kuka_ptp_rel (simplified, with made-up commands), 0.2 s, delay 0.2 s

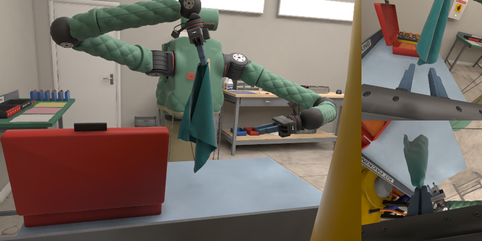R joints 109 52 -84 122 -72 83 7, 626 -133 492, 13 28 -95, -91 42 0, 3. L joints 54 52 -63 108 138 -52 -74, 695 92 240, -15 -96 -24, -99 16 0, 30. Torso joints 760. Base. Camera 1623 -450 504, -95 23 -22, 22 97 4

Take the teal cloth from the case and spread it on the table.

R: PTP_REL {A1 1.33, A2 -0.14, A3 -1.37, A4 0.34, A5 -1.75, A6 0.08, A7 8.12}
R: GRIP(0.2)
